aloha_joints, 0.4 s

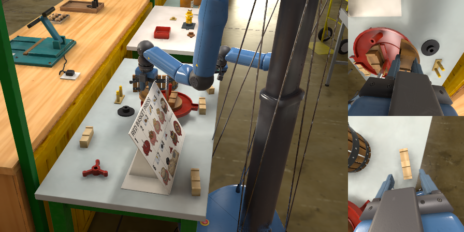R joints -19 -12 99 -24 -63 48, 455 -174 866, 51 -21 -84, -38 -92 0, 70. L joints 11 -2 104 5 -99 113, 435 264 913, 7 -7 -100, 84 54 2, 31. Torso joints 805. Base. Camera -896 1124 1761, 67 -52 -53, -60 -80 3
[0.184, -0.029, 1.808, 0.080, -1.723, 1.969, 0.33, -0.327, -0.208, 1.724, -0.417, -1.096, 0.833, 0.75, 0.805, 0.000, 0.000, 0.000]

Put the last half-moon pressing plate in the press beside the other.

[0.045, -0.098, 1.784, 0.101, -1.597, 2.313, 0.00, -0.326, -0.208, 1.724, -0.416, -1.095, 0.833, 0.75, 0.806, 0.000, 0.000, 0.000]
